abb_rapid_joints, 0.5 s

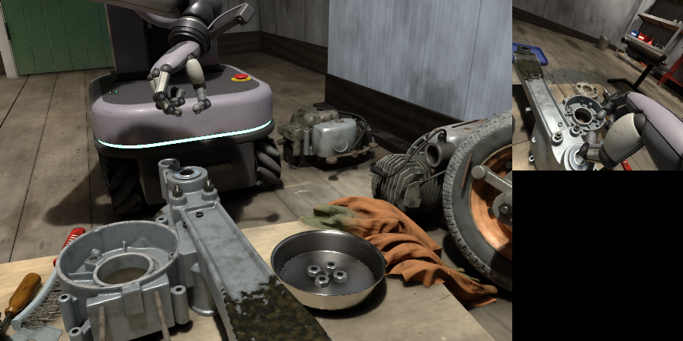R joints 90 32 72 119 39 103 -23, 489 -65 292, 42 10 -90, 48 -87 13, 12, tips 14 22 90, 14 57 92, 6 36 62, -9 34 56. Torso joints 156. Camera 1096 -178 465, -87 30 -39, 34 94 -4
MoveAbsJ [89.6,31.8,71.8,118.7,39.4,103.5,-22.6], vmax, fine, tool0;
g_MoveTo 12.0;
Set_thumb [14.0,22.2,90.5];
Set_index [14.2,57.0,91.7];
Set_middle [5.5,36.5,62.5];
Set_ring [-8.6,33.7,55.7];
Set_torso [155.5];

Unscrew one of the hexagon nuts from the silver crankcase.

MoveAbsJ [86.0,22.0,72.8,92.9,54.2,96.1,-42.5], vmax, fine, tool0;
g_MoveTo 12.4;
Set_thumb [14.0,21.4,90.4];
Set_index [13.8,57.1,91.7];
Set_middle [5.7,36.5,62.6];
Set_ring [-8.6,33.7,56.2];
